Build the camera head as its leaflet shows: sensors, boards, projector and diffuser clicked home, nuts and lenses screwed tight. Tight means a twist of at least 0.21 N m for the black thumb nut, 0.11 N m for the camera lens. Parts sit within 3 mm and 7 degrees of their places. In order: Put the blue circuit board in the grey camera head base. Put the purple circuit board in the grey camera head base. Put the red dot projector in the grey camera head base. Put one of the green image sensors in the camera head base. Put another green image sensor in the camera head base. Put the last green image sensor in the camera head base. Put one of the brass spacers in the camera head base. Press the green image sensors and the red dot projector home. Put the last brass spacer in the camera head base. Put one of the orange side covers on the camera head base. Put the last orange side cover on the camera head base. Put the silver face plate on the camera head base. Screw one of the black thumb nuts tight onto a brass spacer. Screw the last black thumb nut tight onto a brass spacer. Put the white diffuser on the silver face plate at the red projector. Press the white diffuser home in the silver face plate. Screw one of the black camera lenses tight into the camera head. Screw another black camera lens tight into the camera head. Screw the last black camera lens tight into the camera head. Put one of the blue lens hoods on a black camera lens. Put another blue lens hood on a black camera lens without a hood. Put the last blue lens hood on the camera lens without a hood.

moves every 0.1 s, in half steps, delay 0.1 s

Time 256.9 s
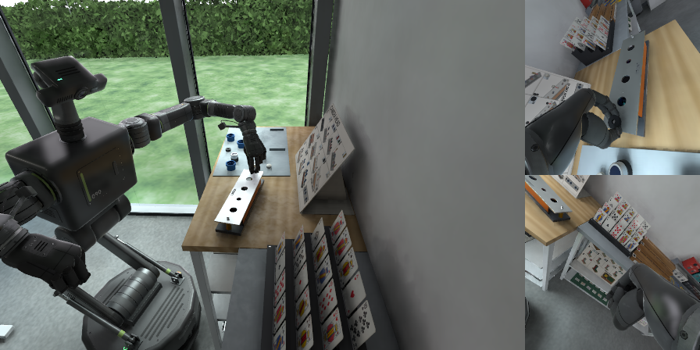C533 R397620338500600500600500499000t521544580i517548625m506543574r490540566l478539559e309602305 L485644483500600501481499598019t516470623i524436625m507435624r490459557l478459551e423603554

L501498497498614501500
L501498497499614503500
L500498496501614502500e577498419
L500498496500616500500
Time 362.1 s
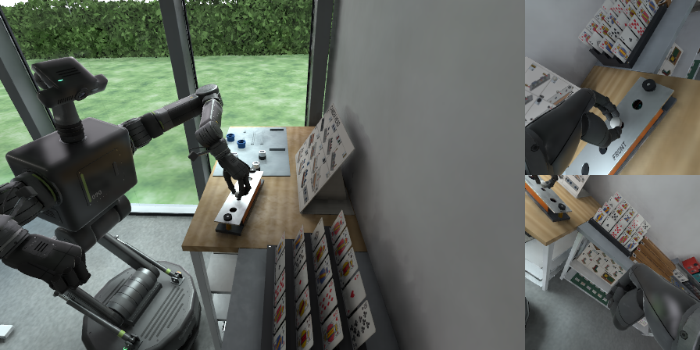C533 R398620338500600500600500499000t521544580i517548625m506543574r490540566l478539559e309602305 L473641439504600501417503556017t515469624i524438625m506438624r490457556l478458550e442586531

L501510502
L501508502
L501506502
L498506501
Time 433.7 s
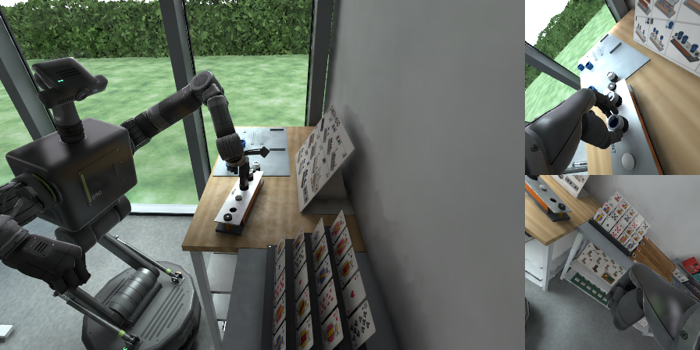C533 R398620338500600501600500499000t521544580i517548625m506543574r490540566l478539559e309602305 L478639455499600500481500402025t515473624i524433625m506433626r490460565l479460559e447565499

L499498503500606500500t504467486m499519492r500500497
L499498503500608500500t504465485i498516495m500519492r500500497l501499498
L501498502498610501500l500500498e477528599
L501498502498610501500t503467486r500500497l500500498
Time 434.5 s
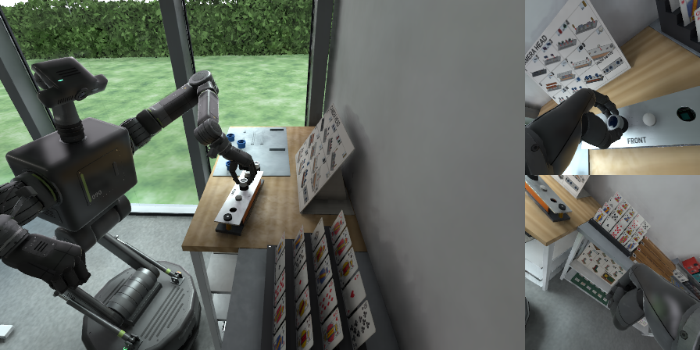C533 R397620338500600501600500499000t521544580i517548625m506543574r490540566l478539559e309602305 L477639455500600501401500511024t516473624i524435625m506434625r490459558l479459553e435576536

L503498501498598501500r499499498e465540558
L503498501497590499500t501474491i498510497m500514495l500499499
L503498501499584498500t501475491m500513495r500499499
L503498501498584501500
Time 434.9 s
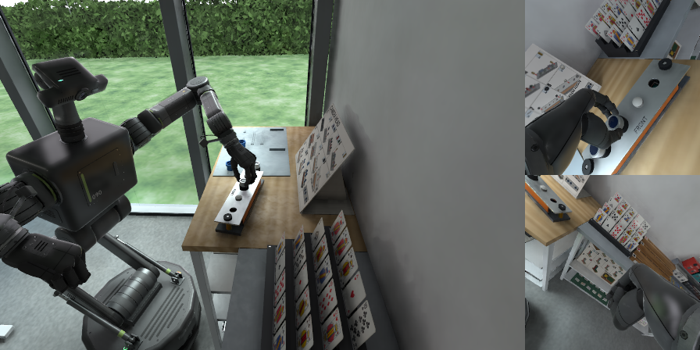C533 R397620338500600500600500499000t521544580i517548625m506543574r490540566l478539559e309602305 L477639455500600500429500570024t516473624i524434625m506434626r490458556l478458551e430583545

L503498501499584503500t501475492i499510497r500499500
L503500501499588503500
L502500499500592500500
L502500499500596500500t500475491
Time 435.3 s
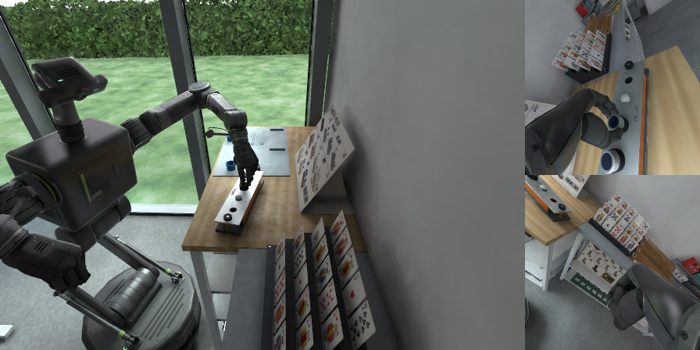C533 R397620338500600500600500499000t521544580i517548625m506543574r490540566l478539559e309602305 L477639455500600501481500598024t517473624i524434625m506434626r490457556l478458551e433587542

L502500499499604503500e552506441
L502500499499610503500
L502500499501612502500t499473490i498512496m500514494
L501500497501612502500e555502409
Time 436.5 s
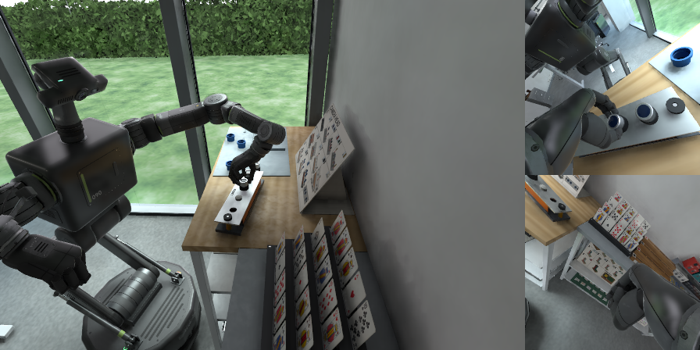C533 R398620338500600500600500499000t521544580i517548625m506543574r490540566l478539559e309602305 L478639455500600499600499496024t516472624i524433625m506433626r490457556l478458551e453589507

Lt500479493i499510497m500513495
L497498499501496502500t500492498i499504499m500505498
L497498499501488502500t500501500i500499500m500499500
L497498499501454502500t500501500e491500528
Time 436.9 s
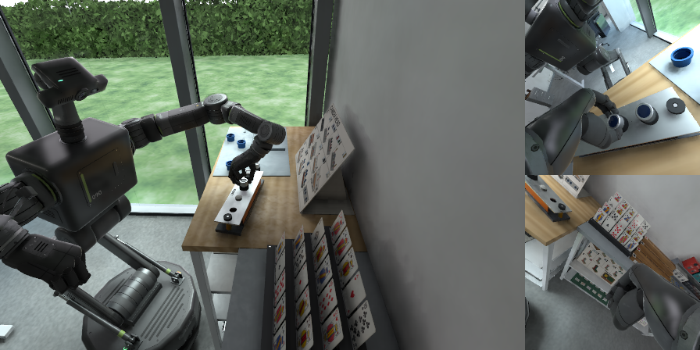C533 R398620338500600500600500499000t521544580i517548625m506543574r490540566l478539559e309602305 L478639455500600499600500499026t516473624i524432625m506432626r490457556l478458551e453589508

L497500499500414500500t500501500i500498500m500499500
L498498501500390500500t500502500i499498500m500498500e466498586
L497498503500384500500t500506500i499496500m500495500r500500501l500500501
L497496503501384502500t500506500i500495500r500501502l501502503e452498592
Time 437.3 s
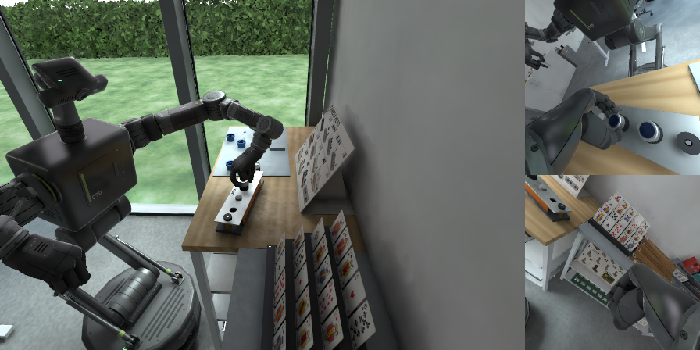C533 R398620338500600501600500499000t521544580i517548625m506543574r490540566l478539559e309602305 L478640455501600501579499561032t515476624i524429625m506429626r490457556l478458551e448589522

L496496502498384501500t500504500r500502506l501503504
L498498501498382501500i500499500m500499499r500501504l500501504e440494586
L496498502498384501500i500501500l500501503
L496496500498394501500r500500502e446480555
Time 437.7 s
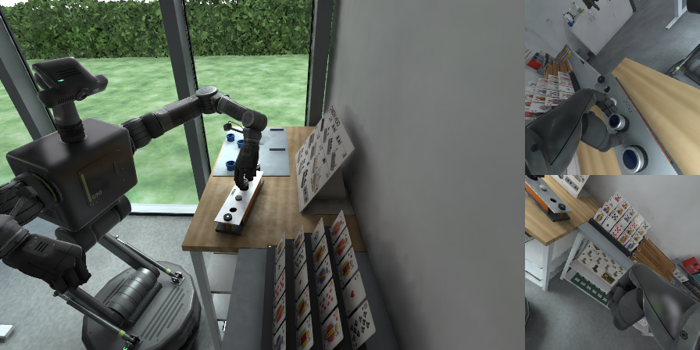C533 R398620338500600500600500499000t521544580i517548625m506543574r490540566l478539559e309602305 L478640455500600501511499599039t515480624i524426625m506426625r490459561l478460556e437588539

L496496500497404499500l500500502
L497498499497412499500r500500502e467472524
L497500499498414501500r500500502l501500502
L497498499500418500500r500500502e494488501
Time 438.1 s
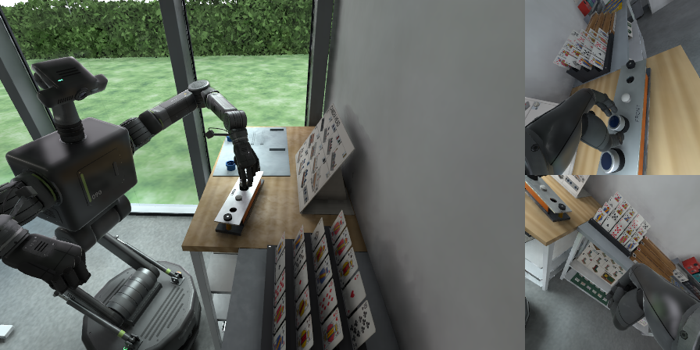C533 R398620338500600500600500499000t521544580i517548625m506543574r490540566l478539559e309602305 L478639455500600500450500587039t515480624i524426625m506426625r490459564l478461558e430583545

L499498498500416500500r500500502e507506497
L500498500500412500500l500500501e521512484
L503498501500406500500r500501501
L500500500500398500500
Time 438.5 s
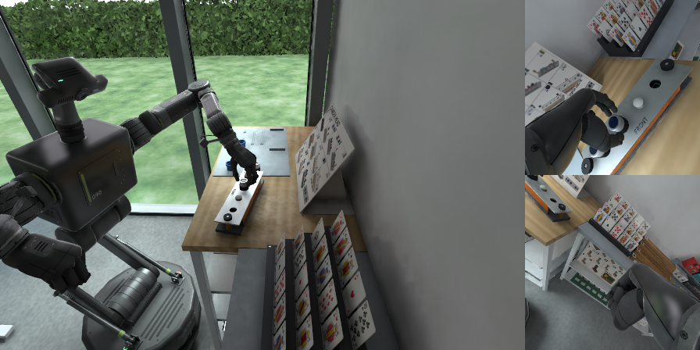C533 R398620338500600500600500499000t521544580i517548625m506543574r490540566l478539559e309603305 L478640455499600500406500535039t515480624i524426625m506426625r490460566l479461560e433584542

L502498499500390500500
L500498500502384499500e556456402
L500498500503382501500
L500498500503382501500e548468388
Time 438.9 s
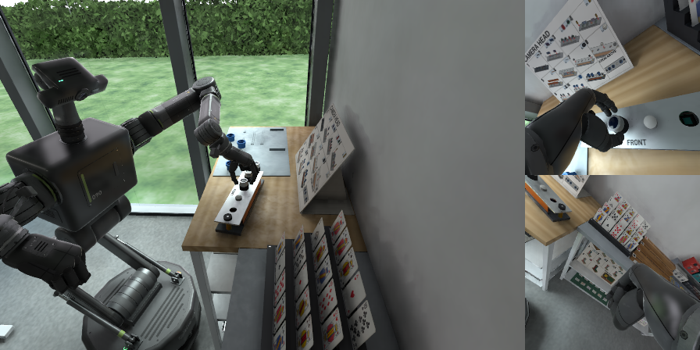C533 R398620338500600500600500499000t521544580i517548625m506543574r490540566l478539559e309602305 L478639455500600499405500467039t515480624i524426625m506426625r490460566l479461560e443576524

L498500501503384501500
L498500501503384501500e527474400
L498500501501382502500e512460402
L499498503501382502500e507466413
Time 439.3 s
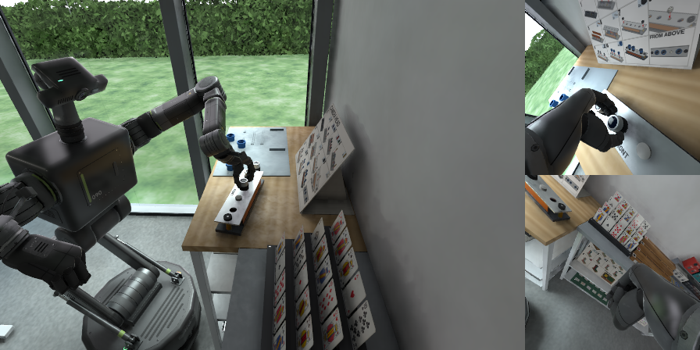C533 R398620338500600500600500499000t521544580i517548625m506543574r490540566l478539559e309602305 L478640455500600499457500409039t515480624i524426625m506426625r490460566l479461560e448571505

L499496503501388502500e503478430
L499496503501424502500
L499498503500468500500
L497500503
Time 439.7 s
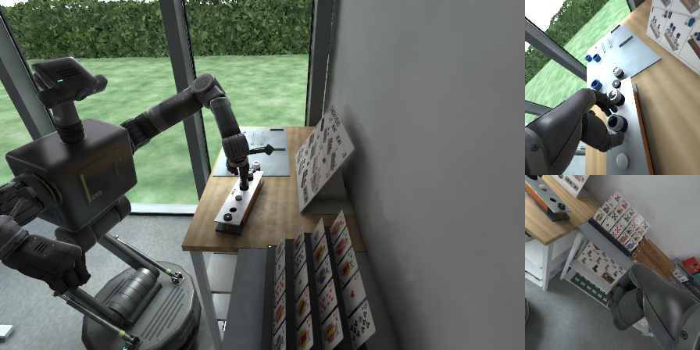C533 R398620338500600501600500499000t521544580i517548625m506543574r490540566l478539559e309602305 L478639454500600500510500401039t515480624i524426625m506426625r490460566l479461560e449568496

hold
hold
L498498501500504500500t500495500i500504500m500505500
L498498501500508500500t500490500i500510500m500510500
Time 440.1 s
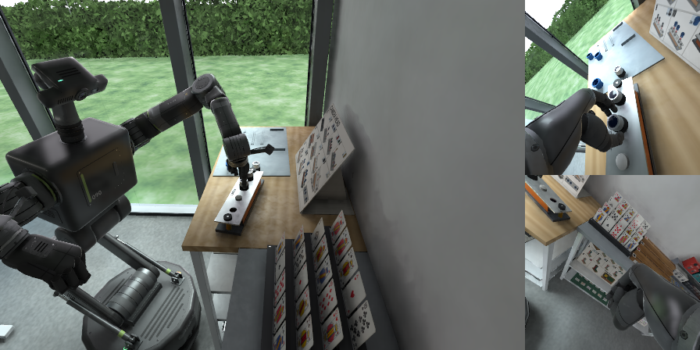C533 R398620338500600501600500499000t521544580i517548625m506543574r490540566l478539559e309602305 L478640455500600500510500400037t515479624i524427625m506427625r490460566l479461560e449568496

L499498503500514500500t500496500i500501500m500501500
L499498503500520500500t501486497i499506499m500505498r500499498l500500498
L499498503500532500500t502475491i498511496m500511495r500500497e493488508
L499498503500546500500t503467486i498516495m499516493r500500497l501500497
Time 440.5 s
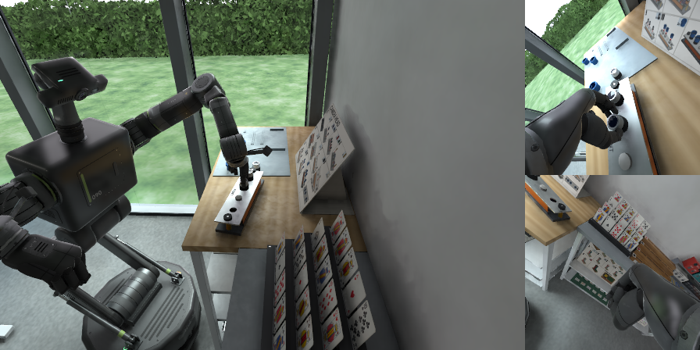C533 R398620338500600501600500499000t521544580i517548625m506543574r490540566l478539559e309602305 L478640454500600500495500400025t516472624i524432625m506432625r490460564l478461558e448567497

L499496503499572498500m499515494r500500497
L500496504497594499500t503468487i498517495m499517494r500500497l501499498
L500496504498608501500r500500497l501499498e477490570
L500496504500610500500r500500497l500500498
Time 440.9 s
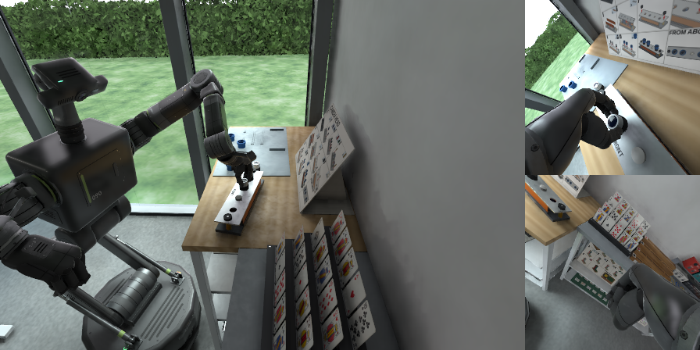C533 R398620338500600501600500499000t521544580i517548625m506543574r490540566l478539559e309602305 L478640454499600500441499420023t516472624i524434625m505433624r490460561l479460555e445565506

L501498502500610500500t502468486i498515495m501515494l500500498
L501498502499610498500t502469487m501514494r500499497l500500498e472540607
L502498504499610498500t501470488i498514496l500499498
L502498504497610499500i498513496m500514495l500499498
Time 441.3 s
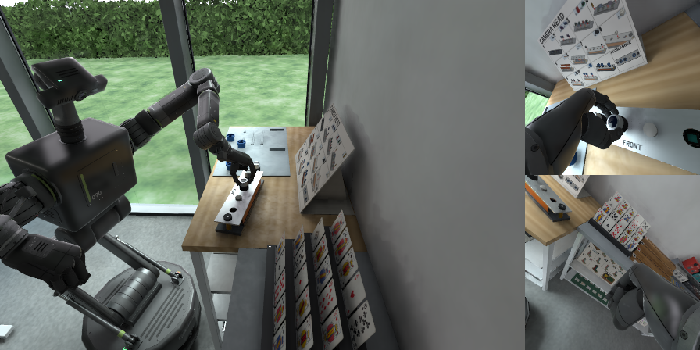C533 R398620338500600501600500499000t521544580i517548625m506543574r490540566l478539559e309602305 L477640455500600500401500483023t516472624i524434625m506433625r490459558l479460553e439571526

L501498502498608501500t501471488m499513495r499499499
L503498501498606501500t501471489i498512496l500499499e455548580
L503498501497598499500t501472489r500499499
L503498501497590499500
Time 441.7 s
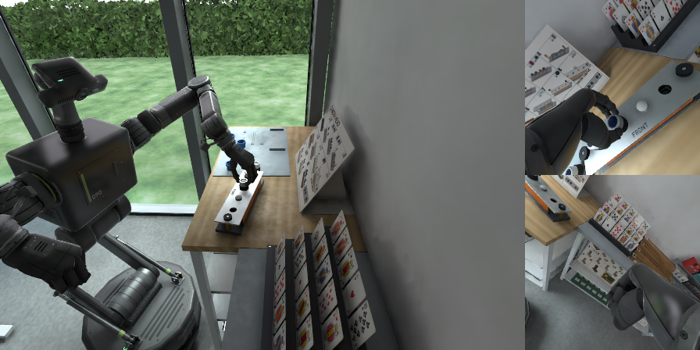C533 R397620338500600500600500499000t521544580i517548625m506543574r490540566l478539559e309602305 L477640455499600501415499553023t516472624i524434625m505433625r490458556l478458551e432581542

L503498501497586499500
L504498500498584501500
L504498500498584501500
L504498500498586501500
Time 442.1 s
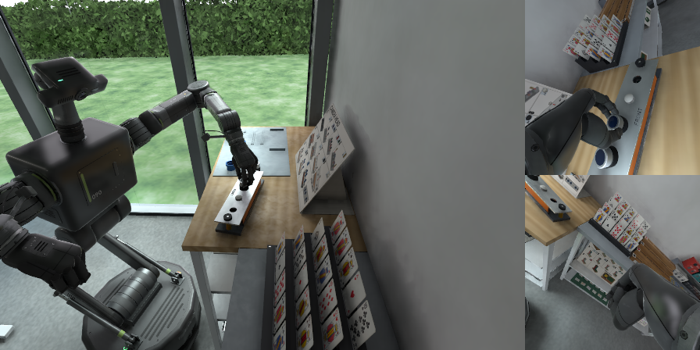C533 R397620338500600500600500499000t521544580i517548625m506543574r490540566l478539559e309602305 L477640455500600501459499591023t516472624i524434625m505433625r490458556l478458551e431586545

L504498500498590501500
L504498498498598501500
L504498498499604503500e552506441
L504498498499610503500
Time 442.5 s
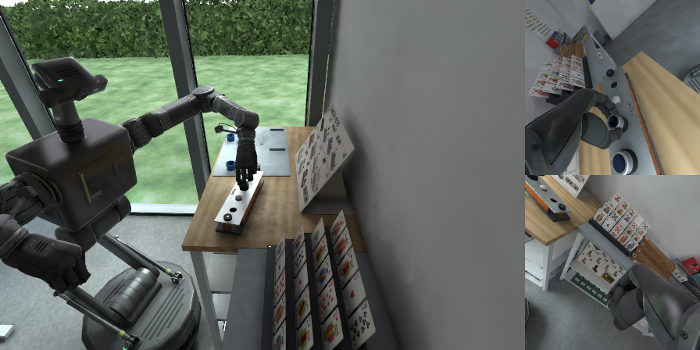C533 R397620338500600500600500499000t521544580i517548625m506543574r490540566l478539559e309602305 L477640455501600501524499597023t516472624i524434625m505433625r490458556l478458551e438589537

L503498497499610503500e560500414
L501498497498610501500
L501498497500610500500
L501498497501610502500e544498403
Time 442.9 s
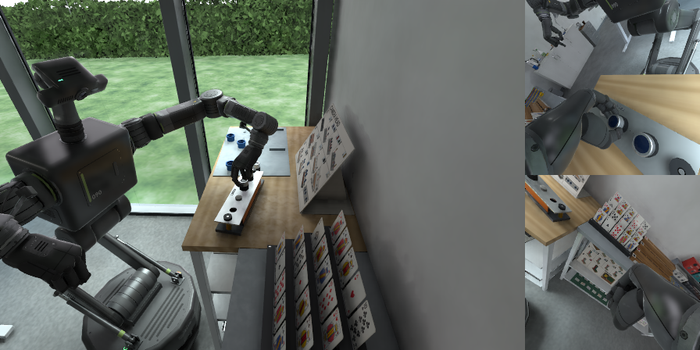C533 R398620338500600500600500499000t521544580i517548625m506543574r490540566l478539559e309602305 L478640455501600499584499554023t516472624i524434625m505433625r490458556l478458551e448590521

L499498498501610502500
L498498496501592502500
L498498496501554502500
Lt499472489i497514496m501513495r499499500
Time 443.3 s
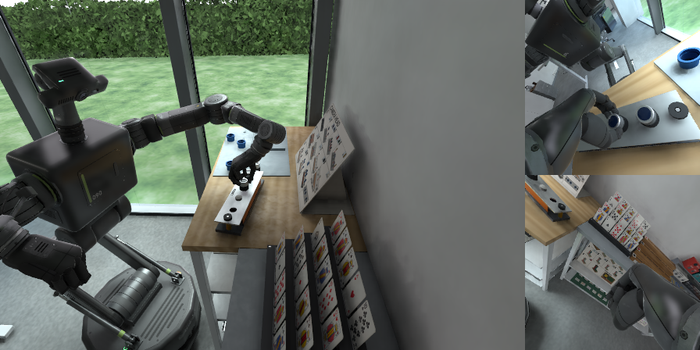C533 R398620338500600500600500499000t521544580i517548625m506543574r490540566l478539559e309602305 L478640455500600499600500497023t517471624i524433625m505433625r490458556l478458551e453590508

L497498499
hold
Lt499477492i498511497m500511496
L497498499500496500500t500491498i499504499m500504499e499490498
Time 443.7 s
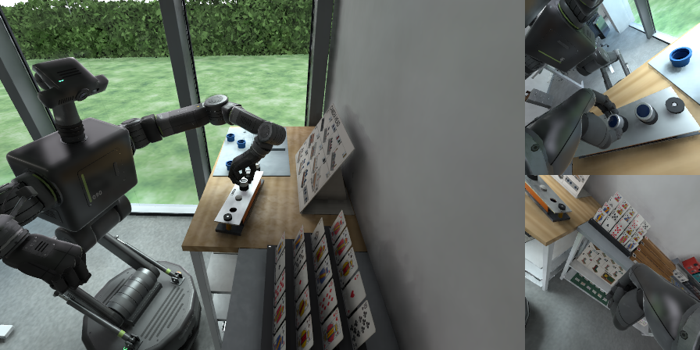C533 R398620338500600500600500499000t521544580i517548625m506543574r490540566l478539559e309602305 L478640455500600500600500496024t516472624i524433625m506432625r490457556l478458551e453590507

L497498499500488500500t500501500i500499500m499500500e499494503
L497498499500452500500t500501500i500499500m500499500
L497500499500412500500t500501500i500498500m500499500e482504561
L498498501500390500500t500501500i500498500m500498500
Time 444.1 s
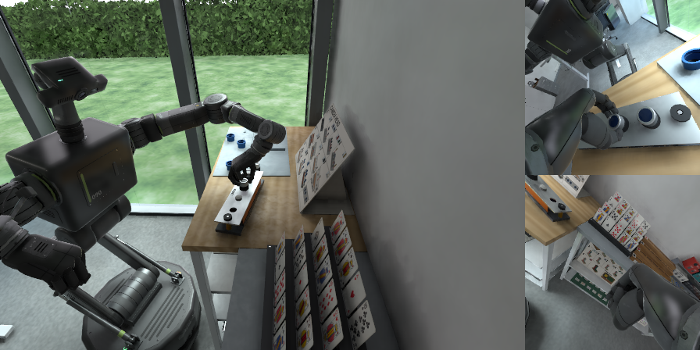C533 R398620338500600501600500499000t521544580i517548625m506543574r490540566l478539559e309602305 L478640455500600500597499525028t515474624i524431625m506431625r490457556l478458551e452589513

L499498503500384500500t501505500i500496500m500495500r500501501l500500501e459502593
L497496503498384501500t500507500i500495500m500496500r501502503l500502504
L496498502498382501500t500505500i500497500r501503504l500501503e442496595
L498498501498382501500t499502500i499500500r500501506l501501505
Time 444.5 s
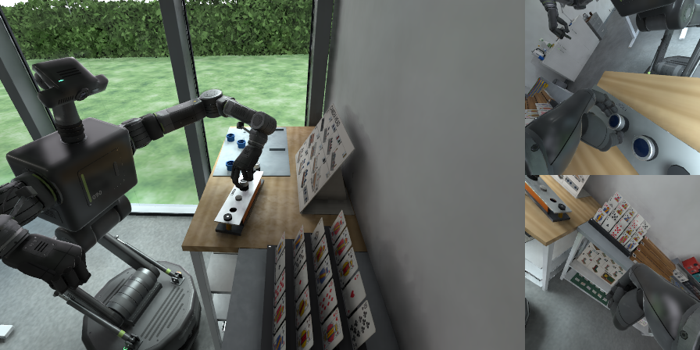C533 R398620338500600500600500499000t521544580i517548625m506543574r490540566l478539559e309602305 L478640455500600501549499587039t516480624i524426625m506427625r490460559l478460554e443589531

L498496501498384501500t499500500i500501500e440490576
L498496501497392499500r500500502l500500503e444482556
L497496499497406499500t500499500r500500502l500500502
L497500499498414501500r500500502e471478522
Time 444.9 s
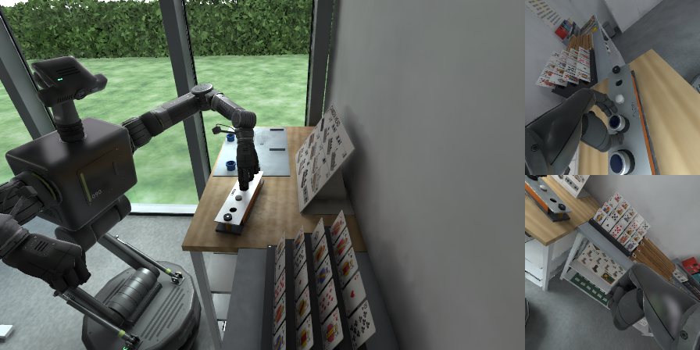C533 R397620338500600500600500499000t521544580i517548625m506543574r490540566l478539559e309603305 L478640455500600501477499597039t515480624i524427625m506427625r490460564l478460558e432586543

L499496498499416498500r500500502
L498498501500416500500l500501501e491484504
L498500501500414500500r500500501e508508494
L500498500500410500500l501501501e523516483
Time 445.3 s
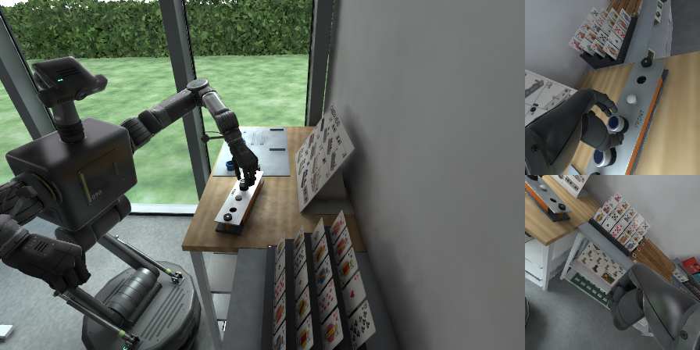C533 R397620338500600500600500499000t521544580i517548625m506543574r490540566l478539559e309602305 L477640455499600500428499569038t515480624i524427625m506427625r490460566l478461559e430584544

L502498499500402500500
L502498499500394500500
L502498499502388499500
L500498500502384499500e557454397
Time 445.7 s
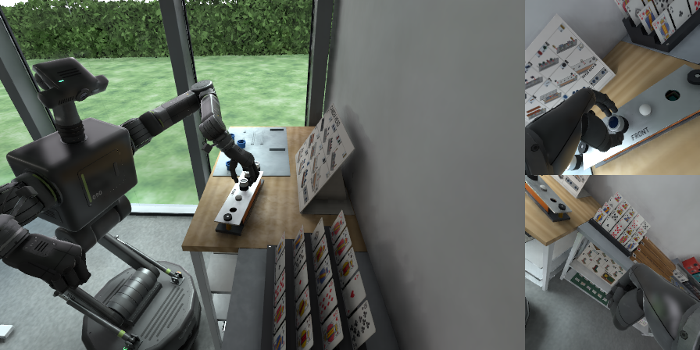C533 R398620338500600500600500499000t521544580i517548625m506543574r490540566l478539559e309603305 L478640455499600499400499505038t515480624i524427625m506427625r490460566l479461560e438581534

L500498500502384499500
L499498503502384499500e546472393
L498500501503384501500e539480397
L498500501501382502500e523464397
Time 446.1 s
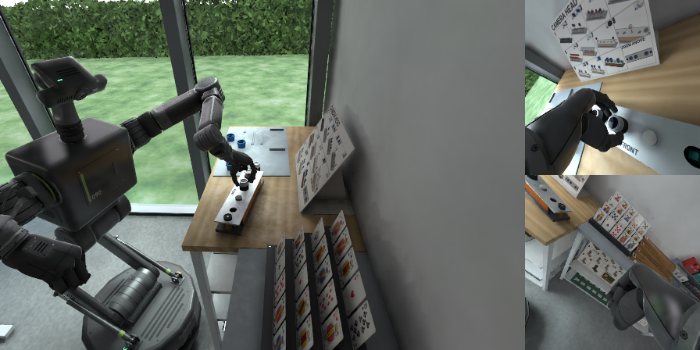C533 R398620338500600500600500499000t521544580i517548625m506543574r490540566l478539559e309602305 L478639455501600499426500432038t515480624i524427625m506427625r490460566l479461560e447575514

L498500501502382504500e511458405
L499496503501382502500e505462410
L498498501501390502500e502474427
L499496503500428500500
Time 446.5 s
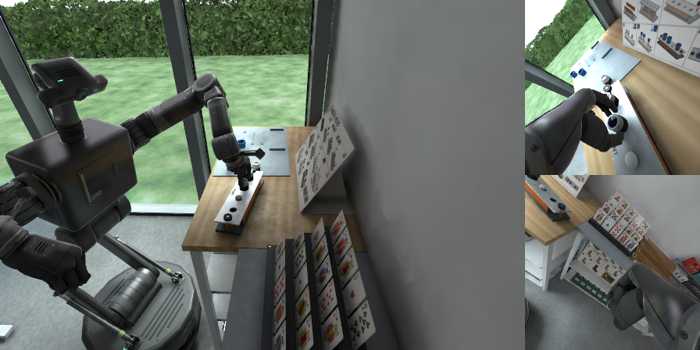C533 R398620338500600500600500499000t521544580i517548625m506543574r490540566l478539559e309602305 L478640455500600500497500400038t515480624i524427625m506427625r490460566l479461560e448568497

L499496503500470500500
L497498503500494500500
hold
hold
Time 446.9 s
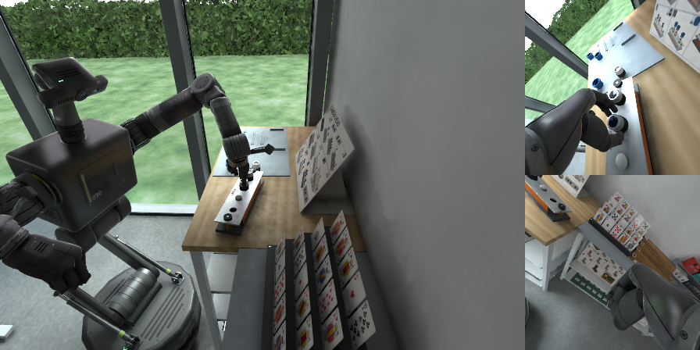C533 R398620338500600500600500499000t521544580i517548625m506543574r490540566l478539559e309602305 L478639455500600500511500401038t515480624i524427625m506427625r490460566l479461560e449568495

L501498502500504500500t500495500i500505500m500505500
L499498503500510500500t500489500i500511500m500511500
L499498503500514500500t500495500i499502500m500502500l500500499
L499498503500520500500t501486496i499505498m500506497r500500498l500500498
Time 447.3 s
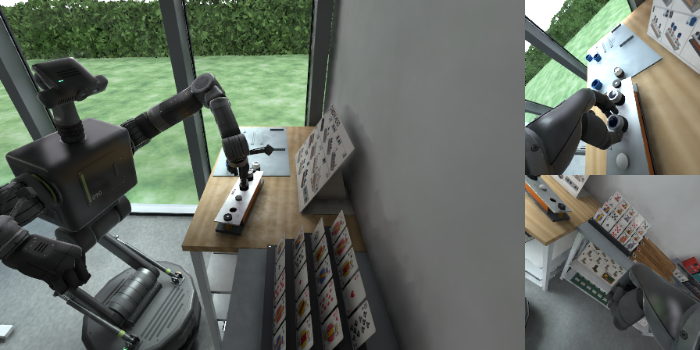C533 R398620338500600501600500499000t521544580i517548625m506543574r490540566l478539559e309602305 L478639455500600500505500400027t515474625i524432626m506432626r490460566l479461560e448568496

L498500501500532500500t503474491i498511496m500511495r500500497l500500497
L499498503500546500500t503468487i498516495m500515494r500500497e490486518
L500498504498572501500m500515494r500500497l501499497
L500498504498594501500t502468486i498518494m499518493r500500497
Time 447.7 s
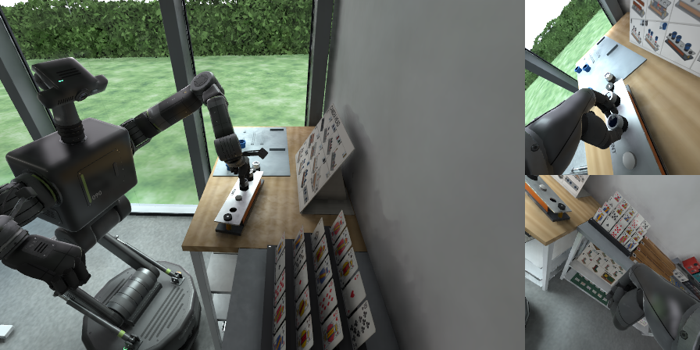C533 R398620338500600501600500499000t521544580i517548625m506543574r490540566l478539559e309602305 L478640454499600500473500404024t516471624i523433625m506432625r490460562l479461556e447566499

L500498504499606498500i498517495r500500497l501499498e478490567
L502498504499610498500m500517493r500500497l500500498
L499498503500610500500t503467486m500516494l500500498e474520598
L501498502500610500500i498515495m500515494r500499497l500500498
